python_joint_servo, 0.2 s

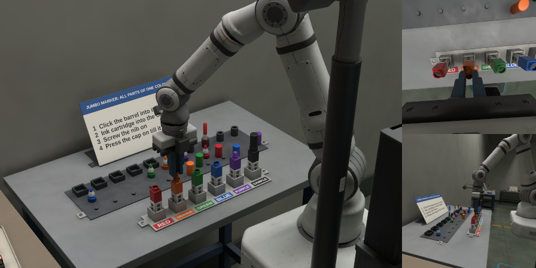R joints -33 17 122 0 40 29, 414 232 125, 0 0 -100, 8 -100 0, 12. Torso joints 490. Base. Camera -820 907 1036, 74 -45 -49, -52 -85 -1
arm.servo_j([-0.582, 0.302, 2.137, -0.003, 0.704, 0.509])
arm.gripper.move(0.012)
torso.move(0.490)
base.move(0.000, 0.000, 0.000)

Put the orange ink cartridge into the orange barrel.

arm.servo_j([-0.582, 0.325, 2.147, -0.003, 0.669, 0.509])
arm.gripper.move(0.010)
